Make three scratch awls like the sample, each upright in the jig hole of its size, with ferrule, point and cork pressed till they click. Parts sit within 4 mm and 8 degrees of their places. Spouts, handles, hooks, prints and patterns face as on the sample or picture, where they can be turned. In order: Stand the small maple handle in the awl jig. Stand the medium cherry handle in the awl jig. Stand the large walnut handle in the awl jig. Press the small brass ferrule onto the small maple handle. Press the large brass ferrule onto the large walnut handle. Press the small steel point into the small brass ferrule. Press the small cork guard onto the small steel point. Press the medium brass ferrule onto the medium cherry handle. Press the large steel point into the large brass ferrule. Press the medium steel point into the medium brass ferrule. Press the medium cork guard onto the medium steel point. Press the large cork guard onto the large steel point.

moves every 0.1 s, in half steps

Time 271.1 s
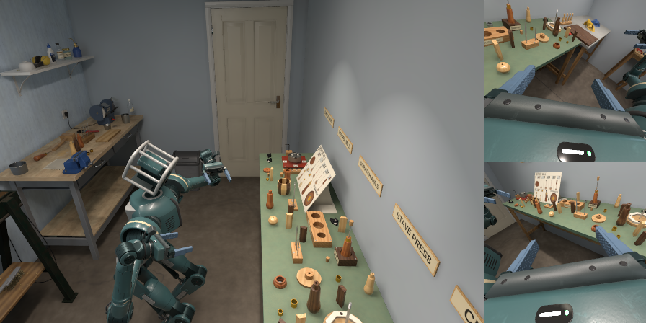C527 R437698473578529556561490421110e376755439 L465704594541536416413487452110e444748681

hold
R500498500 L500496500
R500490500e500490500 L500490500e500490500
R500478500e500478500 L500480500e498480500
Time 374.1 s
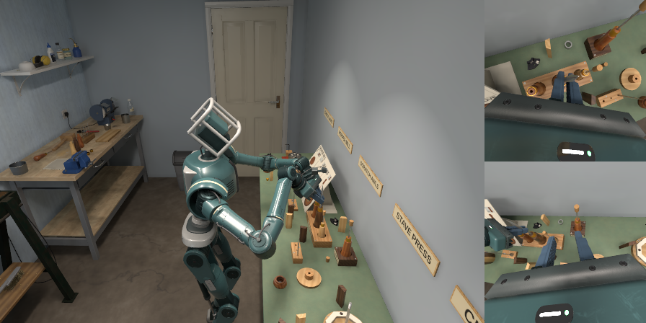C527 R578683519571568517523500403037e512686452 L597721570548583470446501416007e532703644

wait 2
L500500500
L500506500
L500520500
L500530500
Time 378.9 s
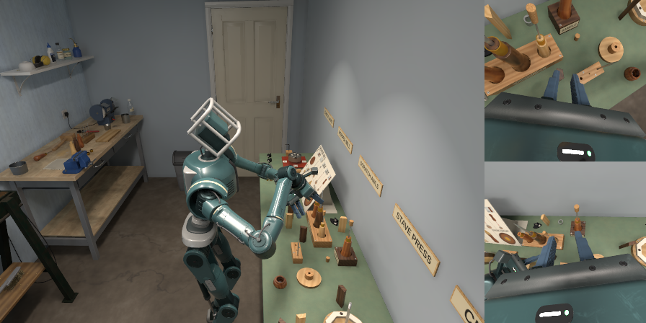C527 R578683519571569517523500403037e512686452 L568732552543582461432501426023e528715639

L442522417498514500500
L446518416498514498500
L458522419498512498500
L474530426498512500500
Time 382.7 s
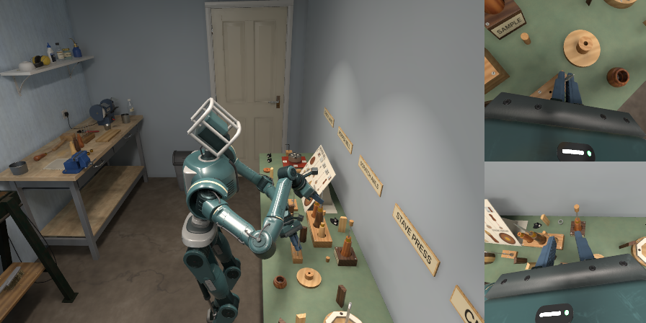C527 R578683519571568517523500403037e512686452 L560752516537580453421501439005e526721614

L497444510500496500500
L494434530500492502500
L492430556500488500500
L494436578500484500500
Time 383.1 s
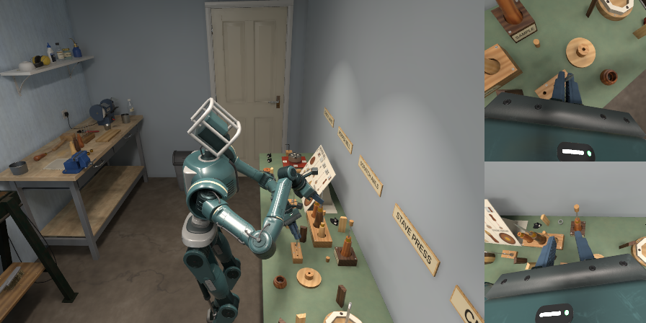C527 R578683519571568517523500403037e512686452 L559738522540580455424500434005e529717618

L497446590500484500500e503494560
L503454596502484500500e499496564
L508462603502484500500
L518468604500484500500
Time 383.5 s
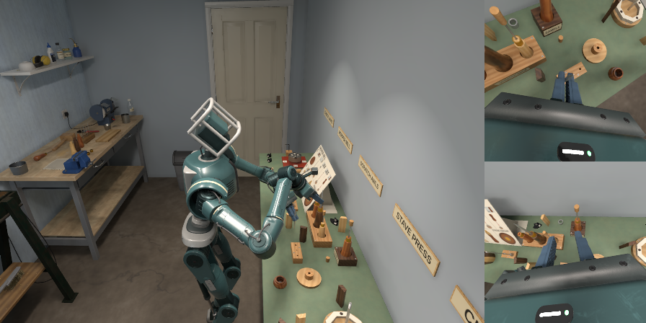C527 R578683519571568517523500403037e512686452 L559727543545580460433501426005e529715632

L528474602500484500500
L538476599502484502500
L545478598502484502500
L553482590500484500500
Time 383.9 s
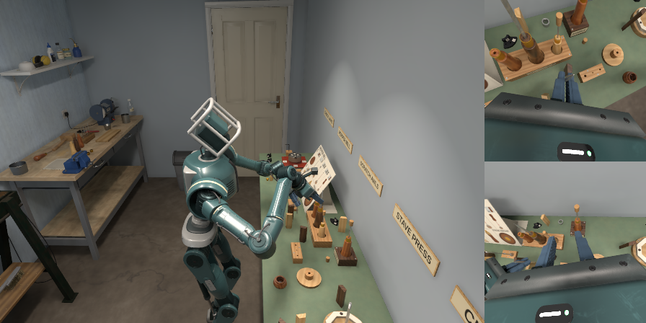C527 R578683519571568517523500403037e512686452 L566721564549580466442500419005e526712648

L563484587500484498500
L574488580500484500500
L583490573500482500500
L588496561502484500500
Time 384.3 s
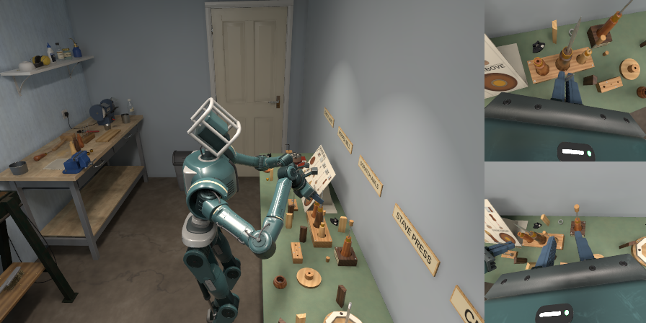C527 R578683519571568517523500403037e512686452 L580719580552580471451500413005e523709658

L586500551502484498500
L571508536500488498500
L551516520500492500500
L527512508500494500500
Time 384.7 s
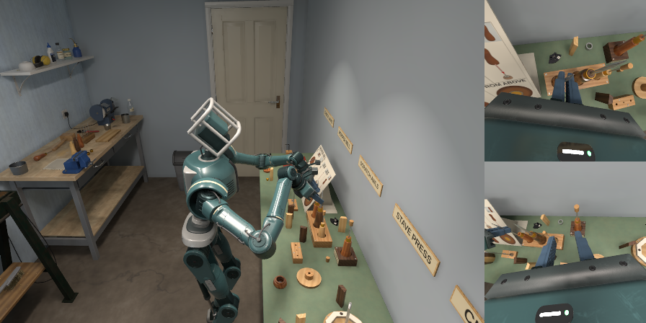C527 R578683519571568517523500403037e512686452 L596720590555580477460501408005e525707657

hold
L500500500500500498500
hold
hold
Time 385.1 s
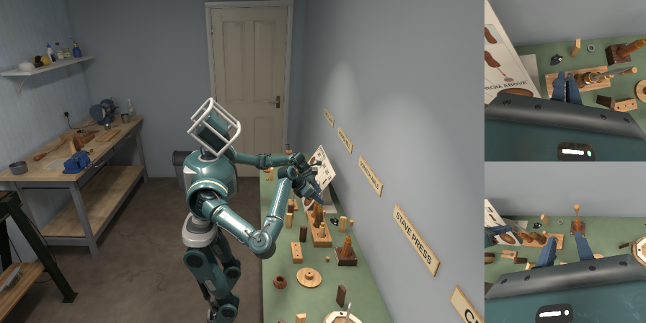C527 R578683519571568517523500403037e512686452 L599721591556580478462501408005e525707657

L498504500
L498508500498500500500
L498514500
L500518500
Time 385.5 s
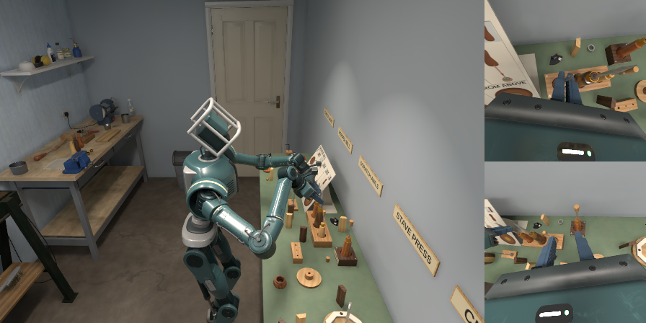C527 R578683519571568517523500403037e512686452 L598723591556580477462500408005e524708657

L500524500
L500524500
L500514500
hold
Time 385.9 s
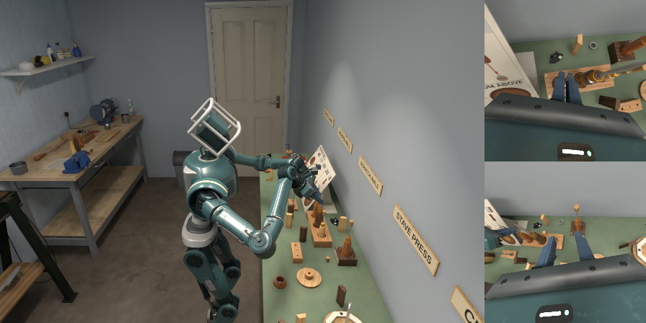C527 R578683519571568517523500403037e512686452 L598727591556580477462500408005e523710658

L500500500
hold
L500502500
L500510500
L500520500
L500524500
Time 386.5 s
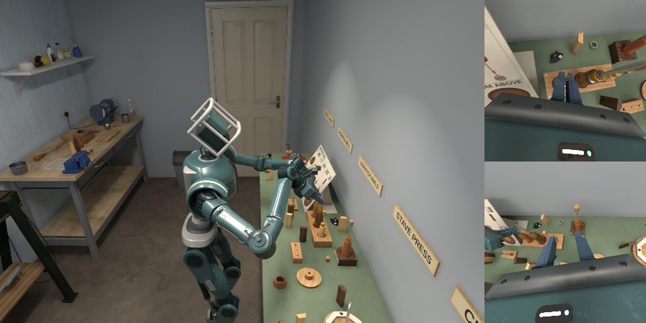C527 R578683519571568517523500403037e512686452 L598729591556580477462500408005e522711658

L500524500
L500526500
L500528502502500502500
L498528502
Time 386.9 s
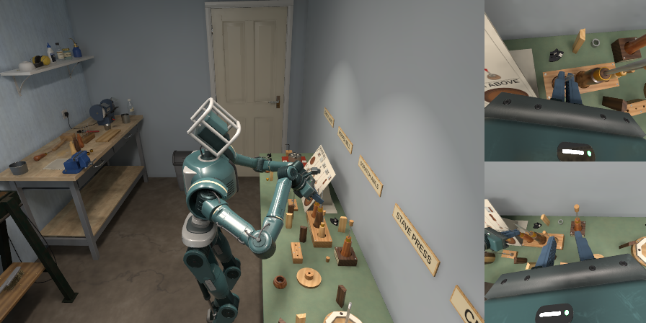C527 R578683519571568517523500403037e512686452 L598733591556580477462500408005e521712658

L500536502504500504500
L500540502504500506500
L500542502
L498544502
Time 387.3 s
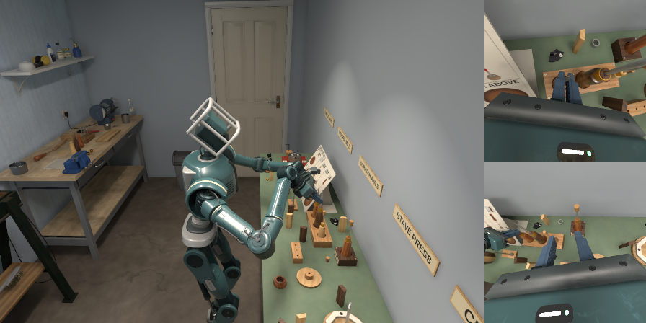C527 R577683519571568517523500403037e512686452 L598733591556579477462501408005e521712658

L498542502
L500528502502500506500
L500514502502500504500
L500500502502500502500
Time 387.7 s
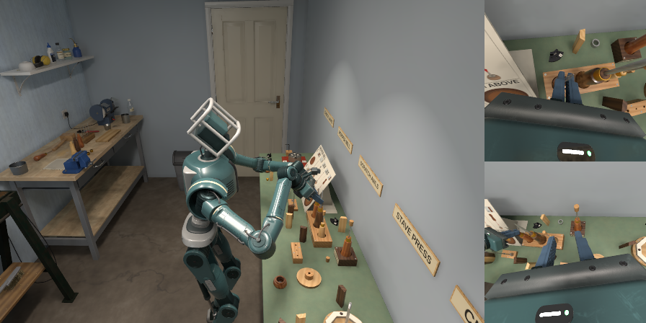C527 R578683519571568517523500403037e512686452 L598733591556579477461501408005e521712658

L500488502
L500484502
hold
hold
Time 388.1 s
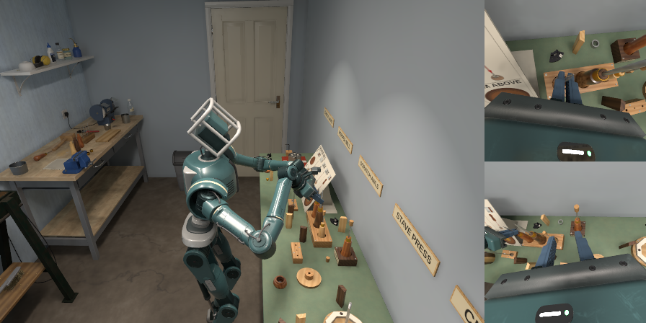C527 R578683519571568517523500403037e512686452 L598731591556580477462501408005e522711658

L498498500500500500500
hold
L500500500
hold
L500508500
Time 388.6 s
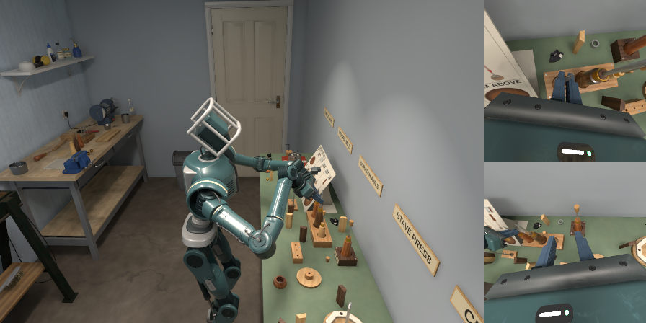C527 R578683519571568517523500403037e512686452 L598731591556580477462501408005e522711658

L500512500
L500510500
L500504500500500500516
hold
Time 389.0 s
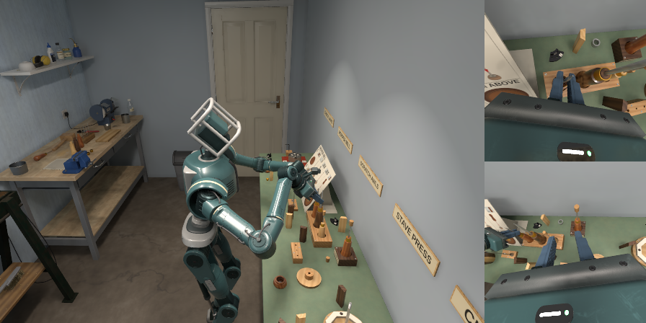C527 R578683519571568517523500403037e512686452 L598733591556580477461501408014e521712658

hold
hold
hold
hold
R504524496500502502500 L488484505
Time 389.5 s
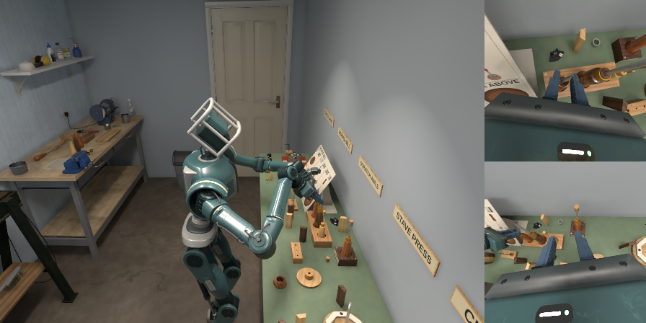C527 R578684519571568517522500403037e512686452 L598733591556580477461501408021e521712658

R511552493498502504500 L475466510
R515578491498502504500 L469454514
R519596489500504506500 L467452517500500500521
R521604488499504508500 L467446532
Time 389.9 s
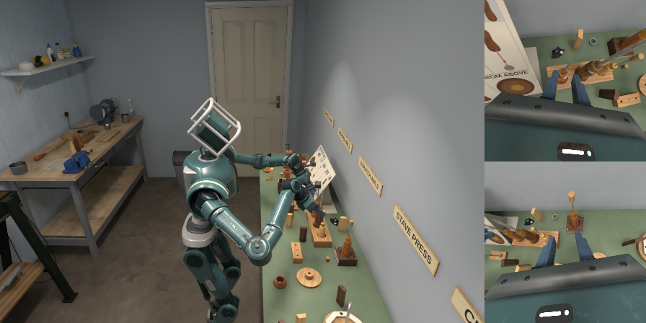C527 R582702517568572514520500402037e509692451 L591723595556580477461501408030e520709662

R521602488497504508500 L472444548500502500500
R519606487497506508500 L482446571500504500500
R519604489498506506500 L491456588500504500500
R519604489498504506500 L498466598
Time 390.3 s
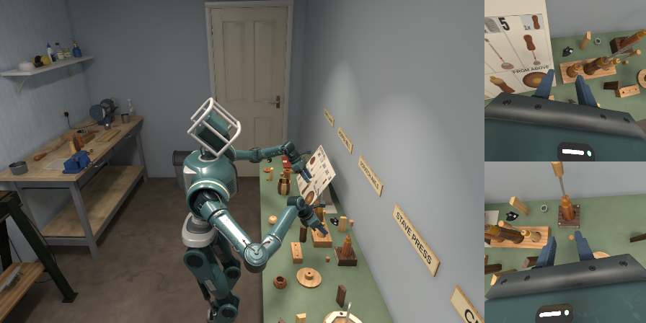C527 R587725514565576510516499401037e506701451 L588712611556579476460501409042e514703673

R519604489499504508500 L500476600500504500500
R521602490499504508500e497528512 L500482602
R519600491498504506500 L500488606500504500500
R514580495498504506500 L498494606
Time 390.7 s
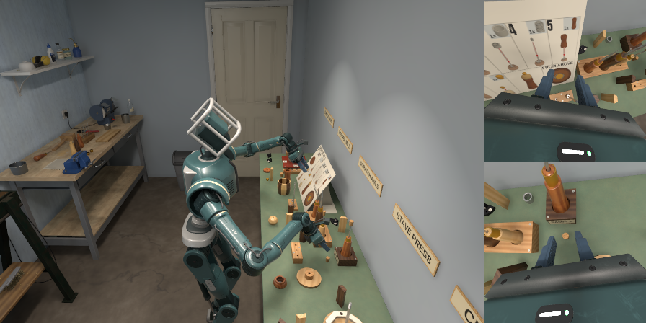C527 R591747512561579508514499401037e505708454 L588708634555579474457500410042e503698685

R510558499 L494500604500502500500
R506530498 L492504602500504500500
L492510604
L488514603500502500500
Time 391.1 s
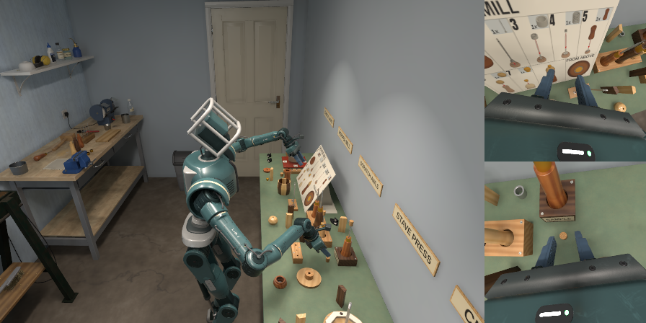C527 R592752512560580507513499401037e505711456 L586709657554579473455500411042e490693692

L486518601500504500500
L484524601
L480528599500502498500
L476532598500504498500
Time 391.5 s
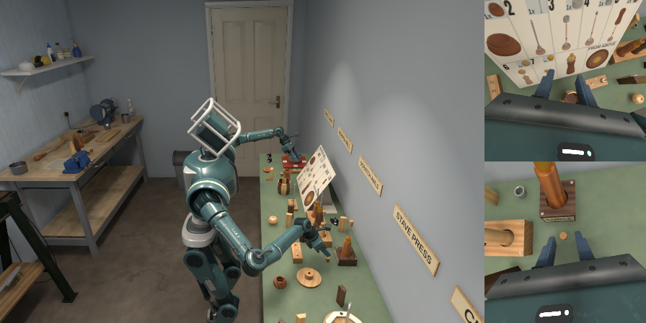C527 R592752512560580507513499401037e505711456 L581715679555579471453500412042e479686697

L474536596
L475542590502502500500
L471546588502504500500
L467550588500504500500
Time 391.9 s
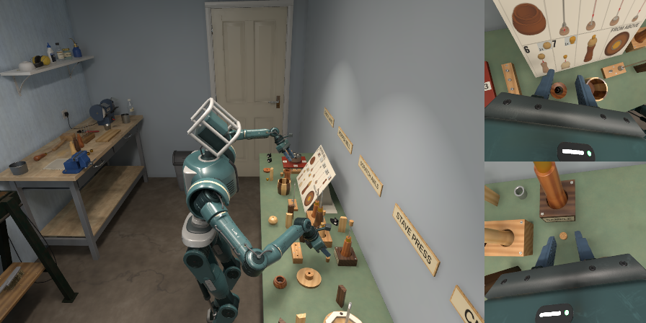C527 R592752512560580507513499401037e505711456 L575724699554579470451501413042e473680699

L467552586
L466558582500502500500
L464564575500504500500
L462568569500504500500
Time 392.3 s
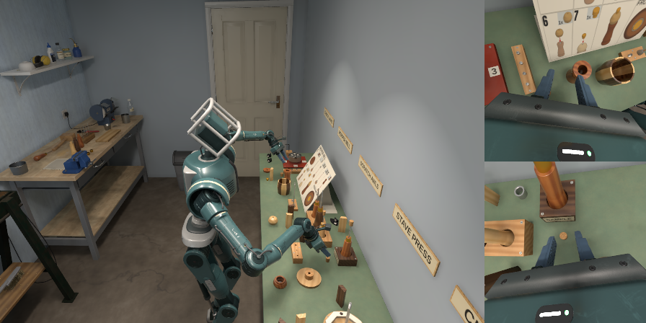C527 R592752512560580507513499401037e505711456 L567737716554578468449500414042e472681699

L463574565502504500500
L467578558
L474580546500502500500
L486570527500502500500
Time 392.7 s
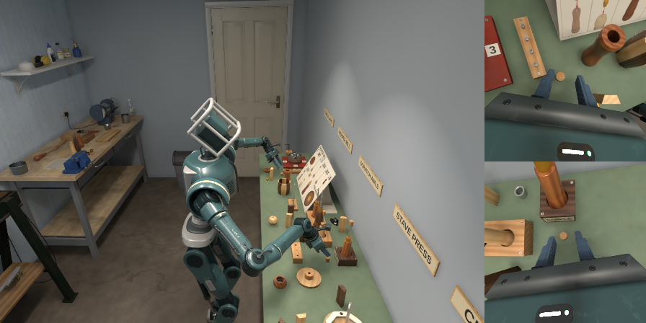C527 R592752512560580507513499401037e505711456 L560754727553578467447500415042e476692697

L497554510
R500500500 L502530502
L502510500
hold
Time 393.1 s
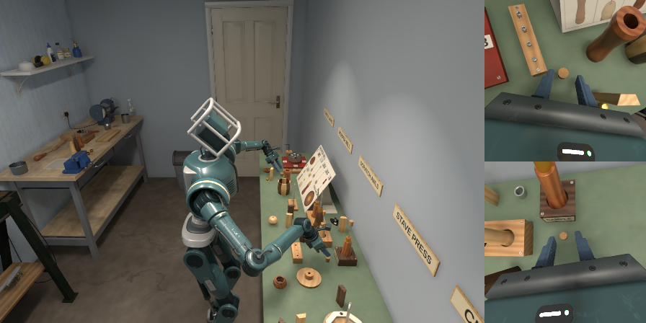C527 R592752512560580507513499401037e505711456 L561759728553578467447501415042e480697695

hold
R501522508500500502500
R505542514
R511556513
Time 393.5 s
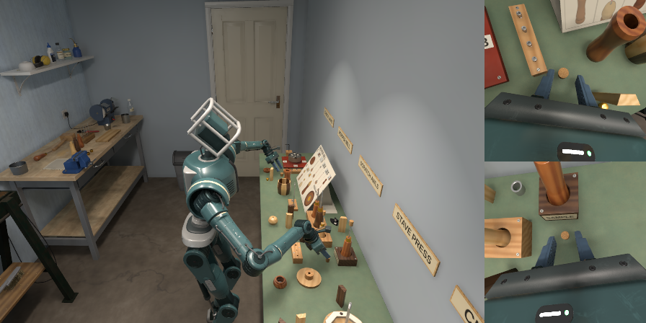C527 R593758514559580507513499401037e506713458 L561759728553578467447501415042e480697695

R517556507502502500500 L500500500500502500500
R518546501
R514534501500500500500
R508518501
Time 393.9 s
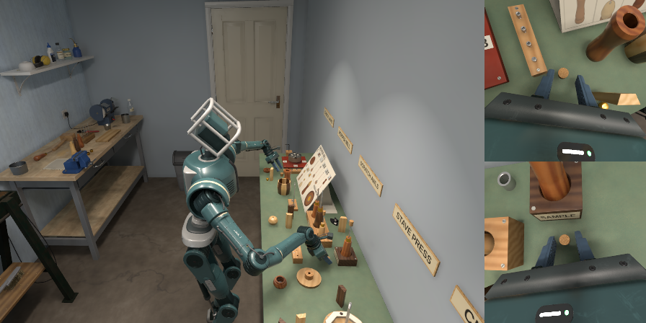C527 R596767514559581507513499401037e507717462 L561759728553578467446501416042e480697694

hold
hold
R500498500500500500463
hold
R500500500
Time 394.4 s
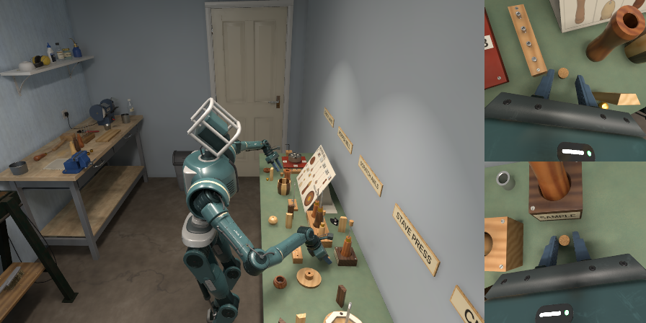C527 R597767514559580507513499401024e507717463 L561759728553578467446501416042e480697694

hold
hold
hold
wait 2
R498478502
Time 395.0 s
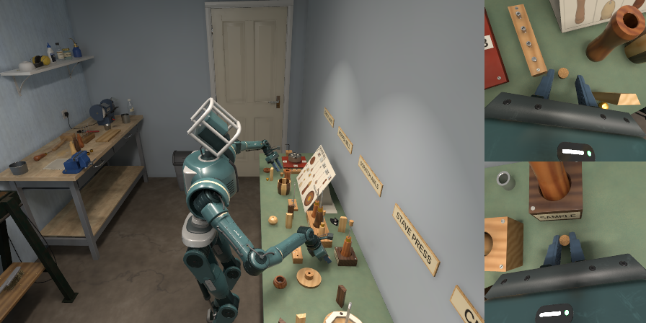C527 R597767514559580507513499401017e507717463 L561759728553578467446501416042e480697694

R496454504500498500500
R485434513500496500500
R472424524500492500500
R467414534500492500500e511468487
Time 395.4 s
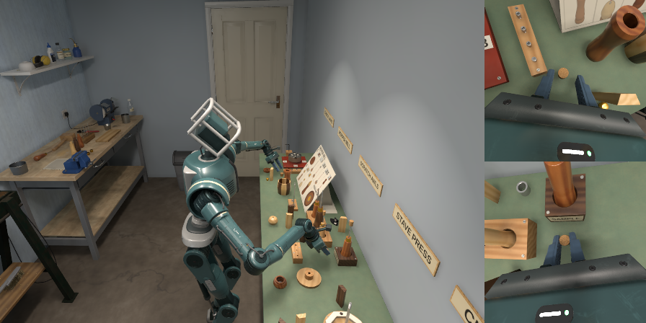C527 R594757516559580508515499401017e507713460 L561759728553578467446501416042e480697694

R467410542500492502500
R468410548500490502500
R470414552500490500500
R474416556500492500500
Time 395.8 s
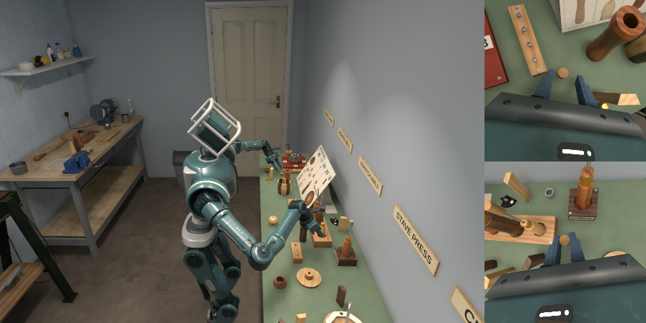C527 R586735527558580513522499403017e512706460 L561759728553578467446501416042e480697694

R477418558500492500500
R483420565500490500500
R487422569500490500500
R492426574500492500500
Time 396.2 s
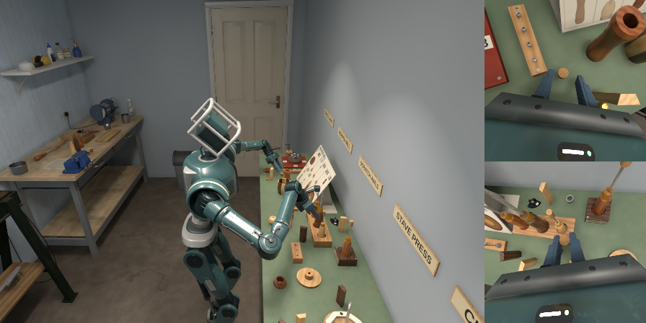C527 R582719539558580516528499404017e521700468 L561759728553578467446501416042e480697694

R500432578500492500500
R507438585500490500500
R513444589500490500500
R521454592502492500500
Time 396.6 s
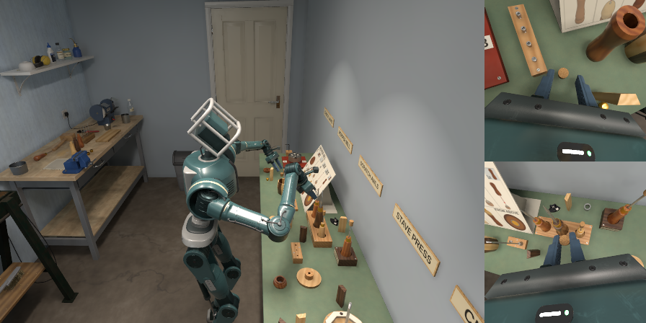C527 R582705556556580519534499406017e530692484 L561759728553578467446501416042e480697694

R529466593502492500500
R539480595500490500500
R543496592500490498500
R546518584502492498500
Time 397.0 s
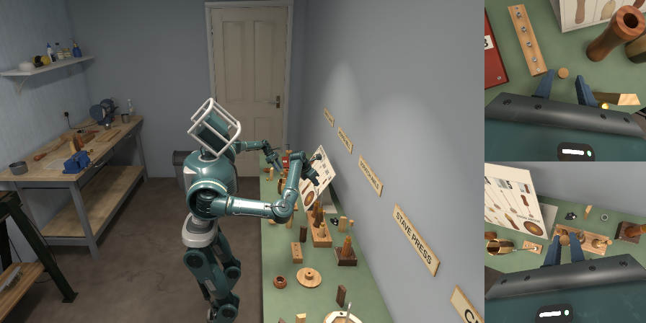C527 R591699579554581523541499409017e535685503 L561759728553578467446501416042e480697694

R547536572502492498500
R534546549500494498500
R518546523500496498500
R508530507
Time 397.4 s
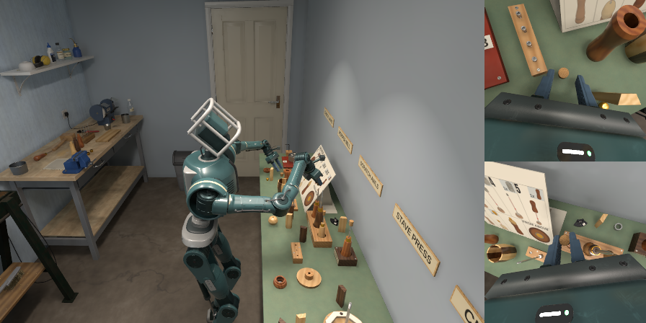C527 R598707591553581526545499411017e535686514 L561759728552578467446501416042e480697694

hold
R500502500
hold
hold
R502506500
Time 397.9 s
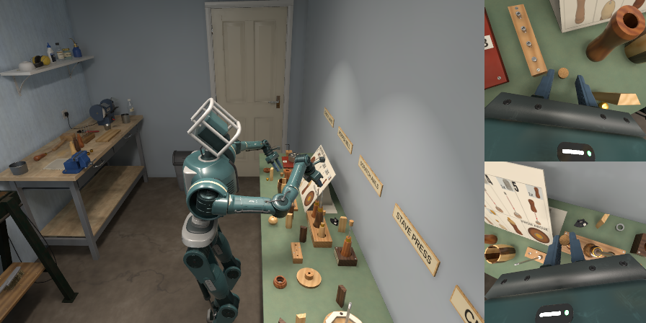C527 R598708591553580526545499411017e534687514 L561759728553578467446501416042e480697694

R502512500
R502516500
R500518498
R500520498
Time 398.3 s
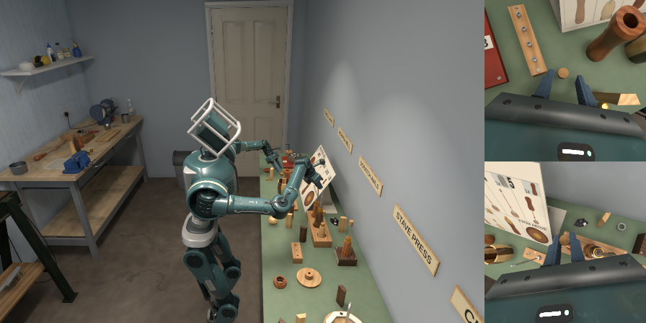C527 R598711591553580526545499411017e534689513 L561759728553578467446501416042e480697694

R500520500
hold
hold
hold
R500512498500498502500
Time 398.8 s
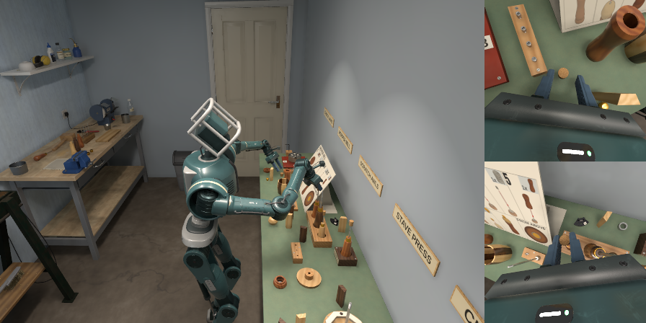C527 R598714591553580526546499411017e534690513 L561759728553578467446501416042e480697694

R500524498498498504500
R500528500498500504500
R500534498498502506500
R500538498
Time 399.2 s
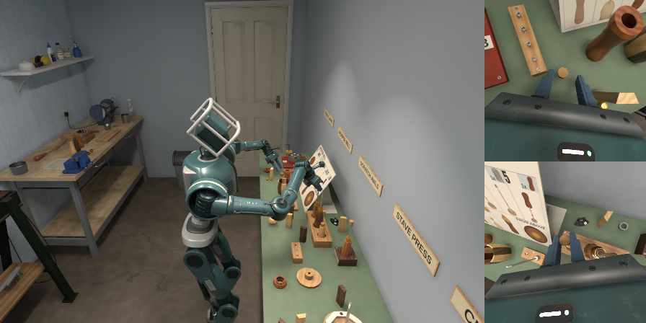C527 R598715591553580527546499411017e534691513 L560759728553578467446501416042e480697694

R500540498495500508500
R500542498
R500540498 L504502500
R500526498498500506500
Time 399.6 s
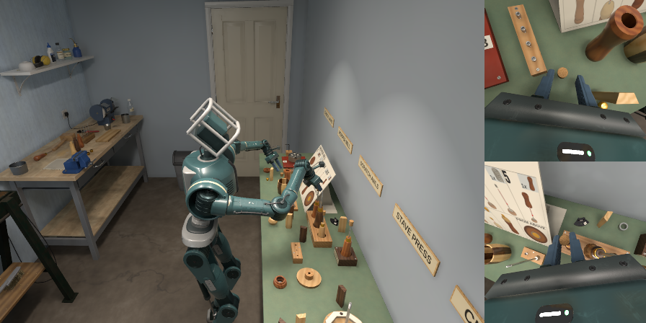C527 R598715591554580527546499411017e534691513 L560759728553578467446501416042e480697694

R502512498498500504500
R502500500500502502500
R502488500
R500486500500500500500
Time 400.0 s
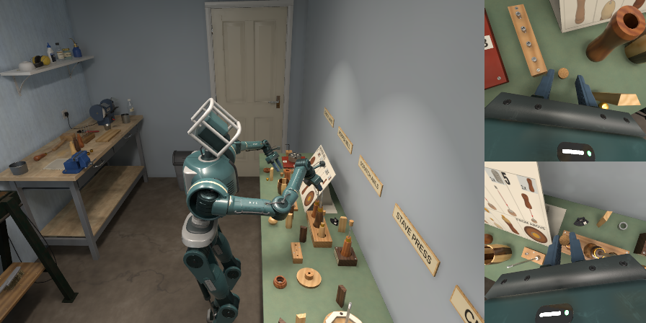C527 R599714591553581526546499411017e534690513 L561759728552578467446501416042e480697695

hold
hold
hold
R500504500
R500510500
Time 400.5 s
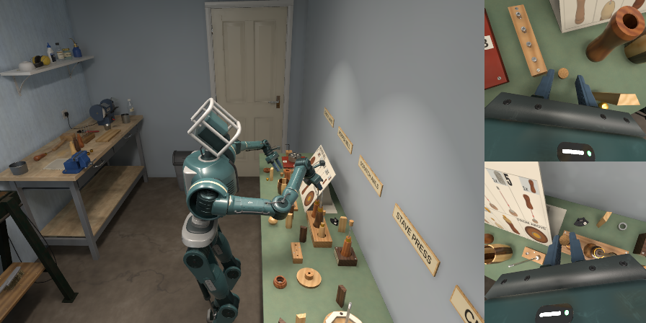C527 R598714591553581526546499411017e534690513 L561759728553578467446501416042e480697695

R500510500
R500504500500500500520
hold
R500500500
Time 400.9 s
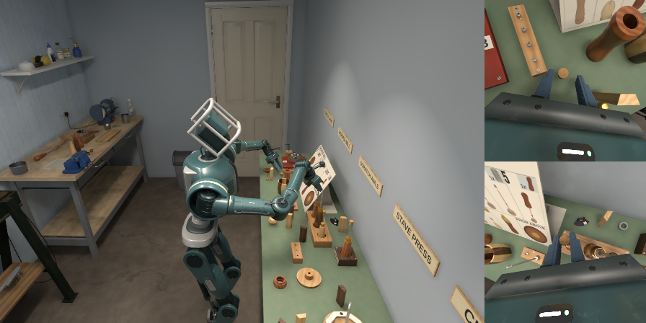C527 R598715591553581526546499411017e534690513 L561759728553578467446501416042e480697695

hold
hold
hold
hold
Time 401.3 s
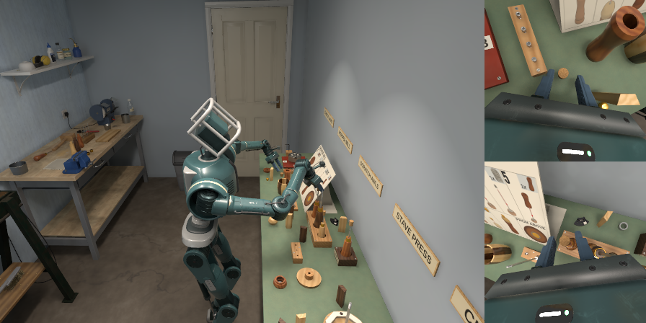C527 R598715591553581526546499411037e534690513 L561759728553578467446501416042e480697695

hold
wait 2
R489484493 L506512500
R477464486500500500523 L510526499500498500500
R471452482 L514536495
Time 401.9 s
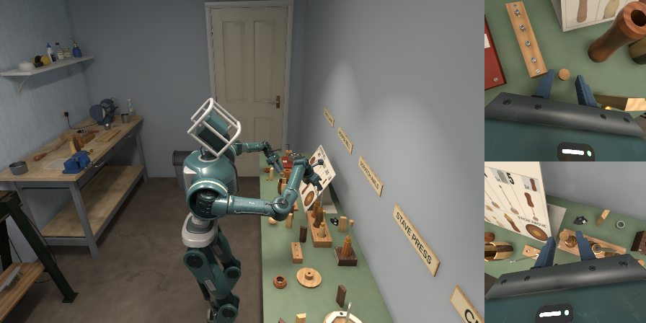C527 R596711589553580526546499411040e534689511 L562762728553578467446500416042e483699693

R466448479 L514538495
R460450467500504502500 L513532493
R460456451 L508524495500500500460
R465476431500504502500 L504514496500500500460
